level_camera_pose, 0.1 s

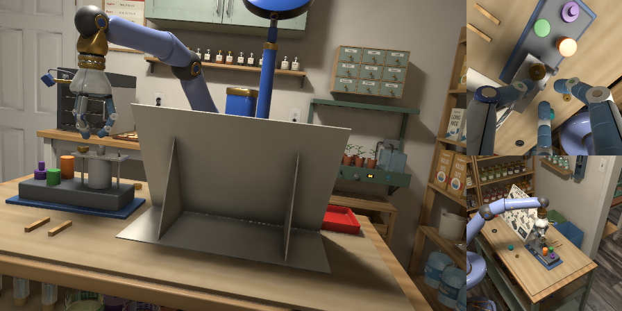R -335 127 789, 0 100 1, 2 -1 100, 30, tips 0 -23 146, 20 12 146, -19 11 146. Base. Camera 313, 2 18 98, 99 -11 0
R416532447500600501502499600030t500500500i500500500m500500500 B500500500

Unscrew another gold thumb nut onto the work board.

R414534444499600500519500598030m500499500
